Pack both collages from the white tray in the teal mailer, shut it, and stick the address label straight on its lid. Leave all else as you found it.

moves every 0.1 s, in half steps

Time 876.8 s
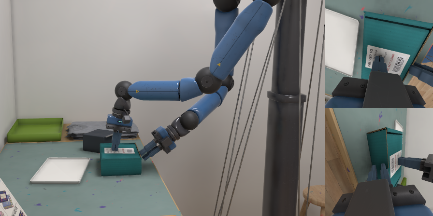C510 R480622657421557476445418484014e566558733 L455616655484599498597516516001e541545639

L550510508501500488500
L550510508502500489500
L550510508502500489500
L550510508502500489500
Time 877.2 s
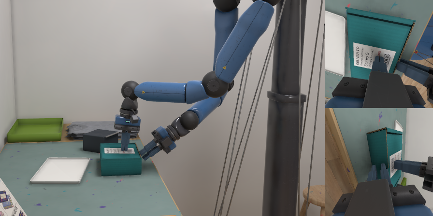C510 R480622657421557476445418484014e566558733 L464616657489599498598511516002e547548639

L546510507502500489500
L535510505502500489500
L527510504
L518508502
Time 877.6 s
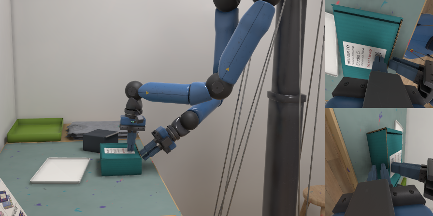C510 R480622657421557476445418484014e566558733 L470617658493600499598507516001e550550638

L513508502501500496500
hold
hold
L509496501
R499500502 L508484498499500497540
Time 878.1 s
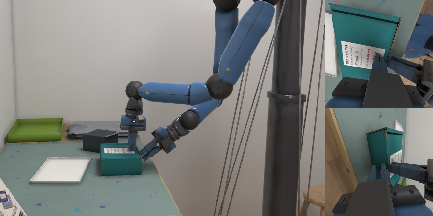C510 R480622657421557476445418484014e566558733 L470617658494600499599506516002e551550638

R506498512 L501460484499500504540
R513494526501500498540 L499444466499500509540
R514486553502502494540 L500444447498500513540
R507480578502506489540 L502452431498500518540
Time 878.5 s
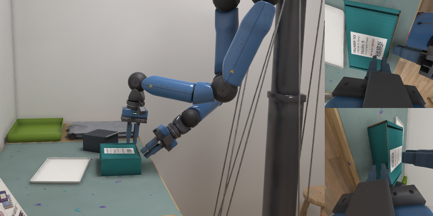C510 R482621663423559477443419483014e570558739 L470606651488599499598512516022e556552635

R494474593505510486540 L502460426496500519538
R485472596505512482540 L500464432496500517500
R481474594505512482540 L500474451496500512500
R480476586504512483537 L498484472497500508500
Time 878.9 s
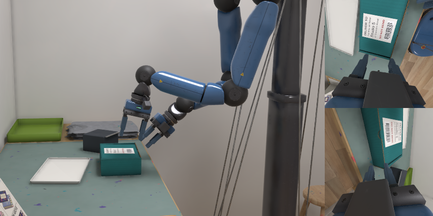C510 R480615684429569485432428486037e579556746 L471598636476597497596524515060e563555631

R485482565504510488500 L499494487
R491488542503506492500
R495494518 L500500500
R498498506501502498500
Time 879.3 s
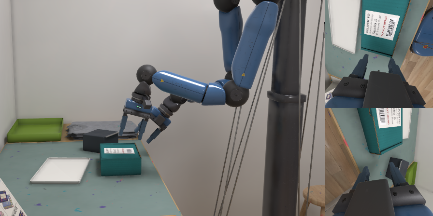C510 R478612694434574489427433488060e582556745 L470598635475597496595526515060e564555631

hold
hold
hold
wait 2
R503498499
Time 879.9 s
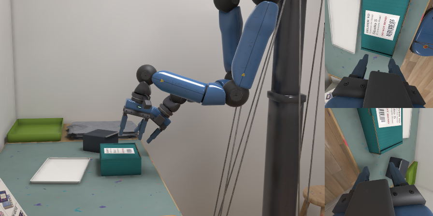C510 R478612694434574489426433488060e582556745 L470598635475597496595526515060e564555631

hold
hold
hold
hold
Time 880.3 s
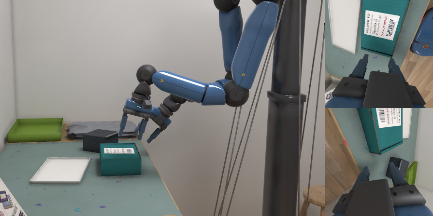C510 R478612694434574489427433488060e582556745 L470598635475597496595526515060e564555631

hold
hold
hold
hold
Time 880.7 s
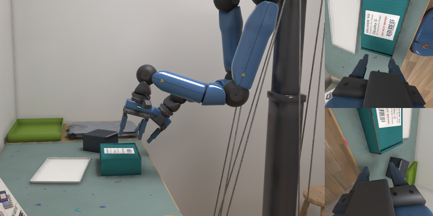C510 R478612694434574489427433488060e582556745 L470598635475597496595526515060e564555631

done
